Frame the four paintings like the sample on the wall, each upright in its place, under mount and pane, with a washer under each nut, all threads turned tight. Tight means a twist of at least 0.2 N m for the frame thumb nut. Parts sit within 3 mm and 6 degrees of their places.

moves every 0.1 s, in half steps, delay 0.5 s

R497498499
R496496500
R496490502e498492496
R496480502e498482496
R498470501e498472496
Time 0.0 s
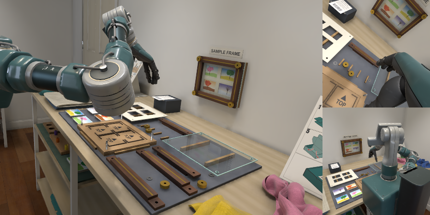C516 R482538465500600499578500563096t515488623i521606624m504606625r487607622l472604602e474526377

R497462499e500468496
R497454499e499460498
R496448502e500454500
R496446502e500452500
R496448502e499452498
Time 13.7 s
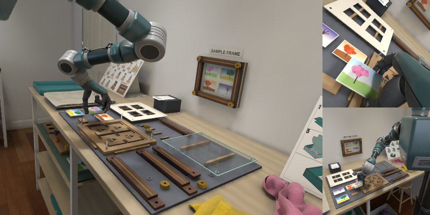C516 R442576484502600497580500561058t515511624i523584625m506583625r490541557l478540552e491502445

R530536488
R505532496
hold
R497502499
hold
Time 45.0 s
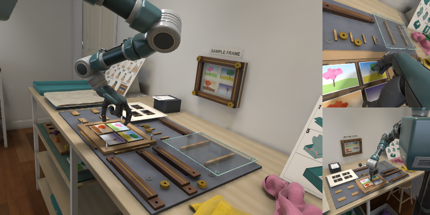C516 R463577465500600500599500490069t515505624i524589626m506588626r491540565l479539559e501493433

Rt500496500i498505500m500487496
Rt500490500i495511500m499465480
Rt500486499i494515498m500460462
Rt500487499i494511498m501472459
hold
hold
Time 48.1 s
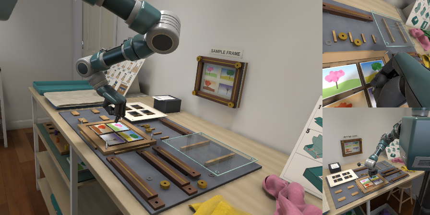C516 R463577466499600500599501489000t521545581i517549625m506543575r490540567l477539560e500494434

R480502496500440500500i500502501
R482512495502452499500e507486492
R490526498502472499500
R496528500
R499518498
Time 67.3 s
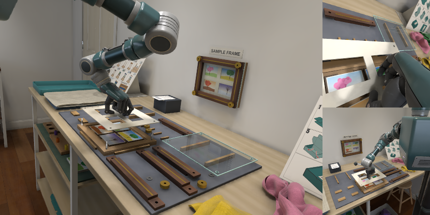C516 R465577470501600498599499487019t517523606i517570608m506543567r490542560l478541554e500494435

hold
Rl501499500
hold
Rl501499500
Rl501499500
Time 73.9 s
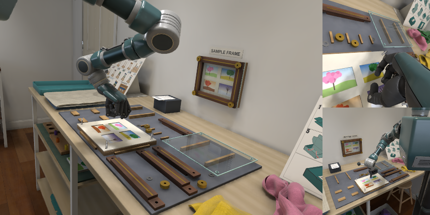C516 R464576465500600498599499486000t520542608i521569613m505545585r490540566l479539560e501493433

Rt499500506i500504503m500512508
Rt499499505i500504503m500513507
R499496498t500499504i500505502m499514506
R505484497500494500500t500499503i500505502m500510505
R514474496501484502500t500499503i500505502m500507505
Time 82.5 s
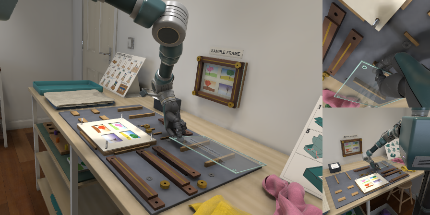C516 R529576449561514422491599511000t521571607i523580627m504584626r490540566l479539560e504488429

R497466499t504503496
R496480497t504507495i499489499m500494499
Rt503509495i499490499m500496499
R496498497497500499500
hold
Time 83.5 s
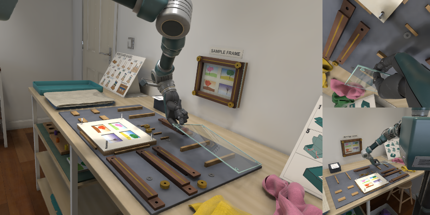C516 R529565449561509421494600507002t523564611i523579627m505584626r490540566l479539560e506482427

R439492520500510482500
R425494524501508484500
R417494526500506487500
R412496529499504489500
R410498529498504492500
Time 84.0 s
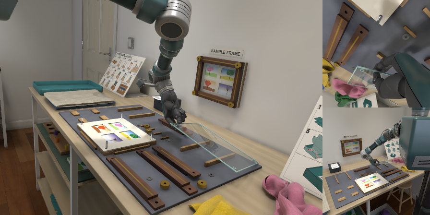C516 R525564450559506420499600507003t523564611i523579627m505585626r490540566l479539560e506483428

R409498528499504494500
R409498528499504494500e469526546
R410498529498504492500e467514556
R410498529500504491500e465504565
R410498529500504491500e461498567
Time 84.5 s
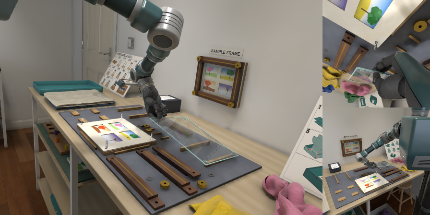C516 R506563458555501416510599508004t523563612i524579627m505586626r490540566l479539560e501491435

R412498529499504494500e457496569
R412498529499504494500e452498567
R411498527501504493500e447500565
R409498528501504493500e441500563
R409498528499504494500e436502561
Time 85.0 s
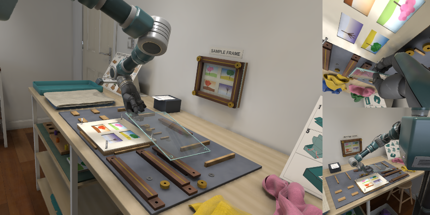C516 R483563466552498415516598507006t522562612i524580627m505586626r490540566l479539560e493497447

R409498528498504492500e432504557
R411498527500504491500e430502553
R415500527e427502548
R421502524499502494500e428502541
R438512518500502496500e436502533
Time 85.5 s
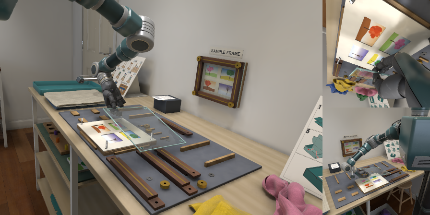C516 R460564473549496413520598507006t522562612i524580627m505586626r490540566l479539560e481496464

R457522512e446502526
R474524506e459502517
R481520502e468504511
R489510501
hold
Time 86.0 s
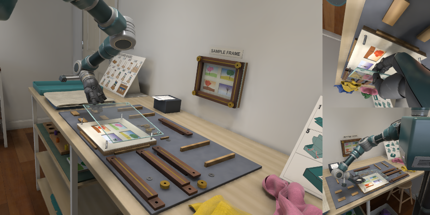C516 R439564481547493412525597506005t522562612i524580627m505586626r490540566l479539560e463497477

hold
hold
R499498498496502495500
R497498499495502494500e481498507
R494502501495502494500
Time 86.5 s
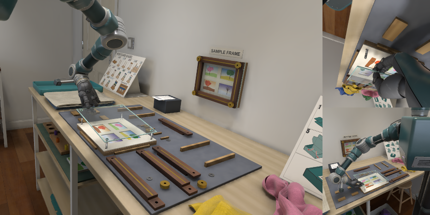C516 R433569483546494412526596506004t523563612i524580627m505585626r490540566l479539560e453497481

R493504503497502495500e476498509
R496504500497502495500e482500504
hold
hold
hold
hold
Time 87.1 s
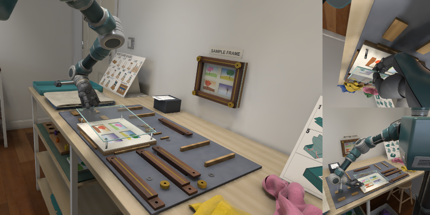C516 R433569483545490411528596503004t523563612i524580627m505585626r490540566l479539560e451497482

hold
R497504499498500496500
R497510499497500493500e473506504
R497514499498500492500e471506505
R496512500499500494500e473504504
R497510499
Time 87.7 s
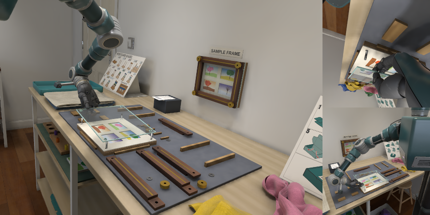C516 R433570483544489411529596503005t522563612i524580627m505585626r490540566l479539560e449497483

R499508498502500499500
hold
hold
hold
R498494496496502497500
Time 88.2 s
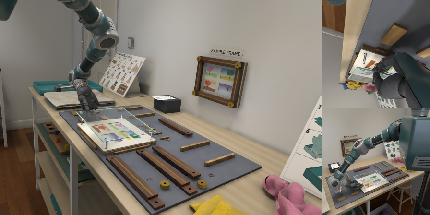C516 R432573484544486411533594501005t522563612i524580627m505586626r490540566l479539560e444498484

R496490497493502494500
R496490497489504492500
R495494498489506492500
R496496497489506492500
R496494497489504492500
R496494497489504490500e461508501
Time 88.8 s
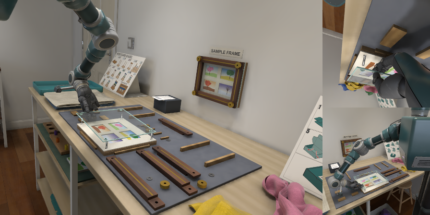C516 R432573484543487411533595502004t523563612i524579627m505586626r490540566l479539560e444499484

R496494497489504490500e455502504
R496494500489506492500t502510492e453500503
R495494498489506492500t501511492e452504501
R496494497489504492500t501511492e450506497
R497494499492504493500t501511492e454508495
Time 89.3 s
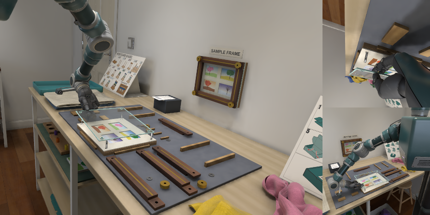C516 R432572484538477411538592492006t522562613i524580627m505586626r490540566l479539560e439502483

R497494499
R497496499
Rt504511492i499489499
hold
hold
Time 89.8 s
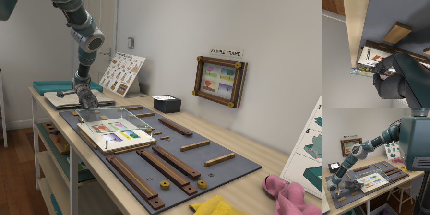C516 R431570484533466412543588482006t520562613i524580627m505587626r490540566l479539560e428502484

hold
R499498494
hold
R499496494
hold
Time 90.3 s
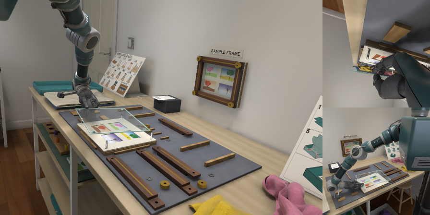C516 R431570485531464412544588480007t520561613i524580627m505587626r490540566l479539560e425502484

hold
hold
R501496497501496497500
R505496496503492496500
R505496496503490496500
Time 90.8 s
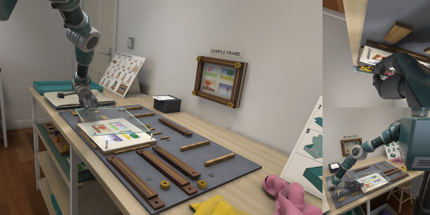C516 R431570484531464412544588480008t520561614i524580627m505587626r490540566l479539560e425502484

R505496496503490496500e510490502
R503496496505490496500
R505498496505490497500
R501504497e503506492
R500508496e500520487
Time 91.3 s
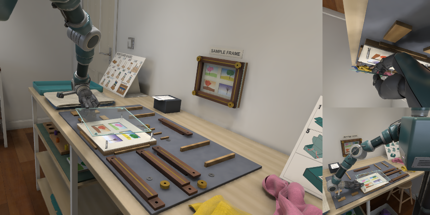C516 R431570484533465412545588482008t520561614i524580627m505587626r490540566l479539560e426501485

hold
hold
hold
hold
hold
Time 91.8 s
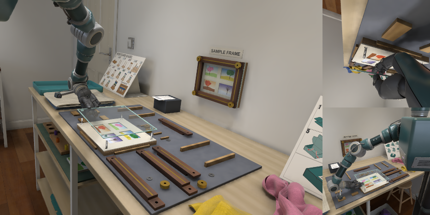C516 R433570484540469414546588490008t520561614i524580627m505587626r490540566l479539560e428498486

R497498499
hold
hold
hold
R499498494500496496500
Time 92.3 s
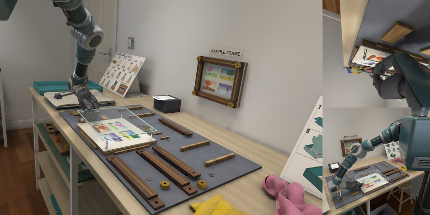C516 R433571484540468414546588489008t520561614i524580627m505587626r490540566l479539560e428500485

R500498491500494496500
hold
R499496494499498498500
hold
hold
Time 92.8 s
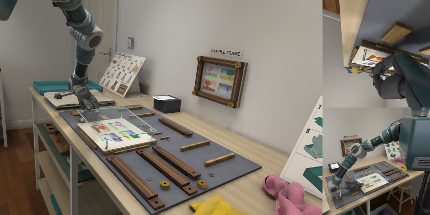C516 R433571484540468414546588489008t520561614i524580627m505587626r490540566l479539560e428500485

R498498496499496498500e504508494
R499498494499492498500e506508495
R499498489497490499500e505506496
R498498490497490499500e500504496
R497498493499492498500e500506496
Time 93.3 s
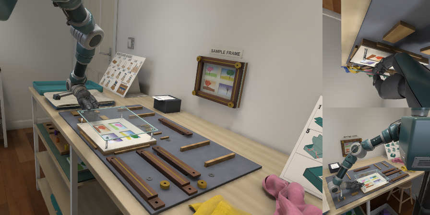C516 R433571483542468415548587491008t520561614i524580627m505587626r490540566l479539560e428499486

R497498495498494496500e499506494
R499498494498496496500
hold
hold
R499498498
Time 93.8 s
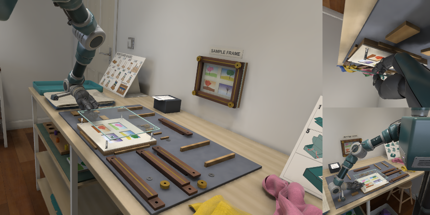C516 R433571482548468418547588493008t520561614i524580627m505587626r490540566l479539560e430500485

hold
R499498498501502497500
R499496498502504495500
R499496498502506495500
hold
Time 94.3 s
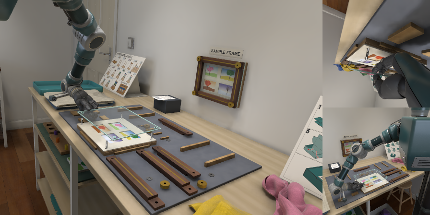C516 R433571482550467420548587494008t520561614i524580627m505587626r490540566l479539560e430501485

hold
R502502499500504496500
R504504500500506496500
R504506498
R501506497
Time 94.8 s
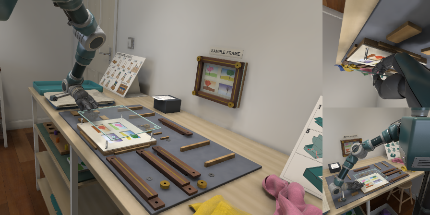C516 R433571482548468418549587494008t520561614i524580627m505587626r490540566l479539560e431501485

R499506498
R499506498
R498506496502500499500
R500508496
hold
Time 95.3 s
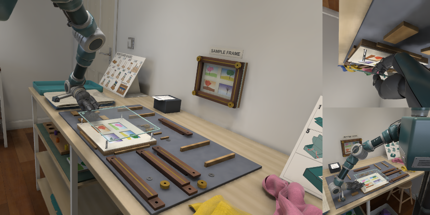C516 R434572482544467417550586493008t520561614i524580627m505587626r490540566l479539560e430502484

R500504496500500500500
R500502496
Ri499490499
hold
R500498496496500502500t502512492
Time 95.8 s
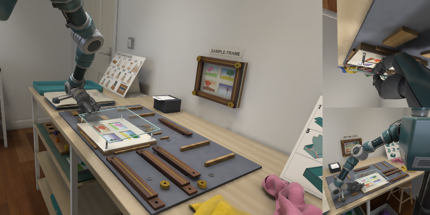C516 R434574483544468416550586494007t520561614i524580627m505586626r490540566l479539560e429504483

R500494496494502505500
R500492496493504508500
R498490496495504509500
R497488495495504509500
R498488496494502507500
